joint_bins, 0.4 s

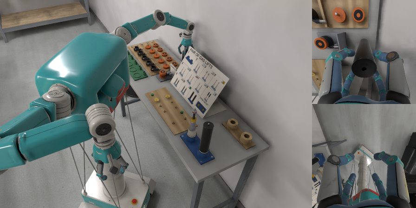R joints 86 106 -66 126 -65 95 46, 308 -401 437, 0 0 -100, -100 8 0, 62, tips 0 -38 123, 38 0 123, 0 38 123, -38 0 123. L joints 46 86 -93 38 -45 64 40, 293 793 167, 0 0 -100, 1 100 0, 58, tips 0 35 124, 36 0 123, 0 -36 124, -37 0 123. Torso joints 584. Base. Camera 592 -782 1120, -24 70 -67, 95 31 -1

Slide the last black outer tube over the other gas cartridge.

128 128 128 128 128 128 128 126 128 128 128 128 128 128 128 128 128 128 128 128 127 127 128 128 129 127 128 87 128 126 127 123 128 128 128 135 128 133 128 128 128 128 128 128
